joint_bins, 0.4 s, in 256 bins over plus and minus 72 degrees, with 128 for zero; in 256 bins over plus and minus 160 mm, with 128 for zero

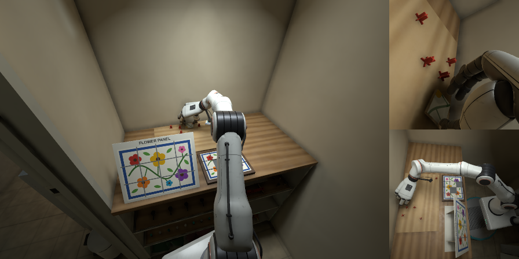R joints 24 47 63 34 68 -143, 832 -176 903, 44 -10 -89, 38 92 8, 48, tips 21 32 177, 34 101 178, 9 101 178, -14 57 94, -30 56 85. Torso joints 438. Base. Camera 22 122 1517, 72 -30 -62, -39 -92 0

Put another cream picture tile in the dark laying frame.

128 129 128 129 127 127 90 128 128 128 128 128 128 128 128 128 128 128 128 128 128 128 128 128 128 128
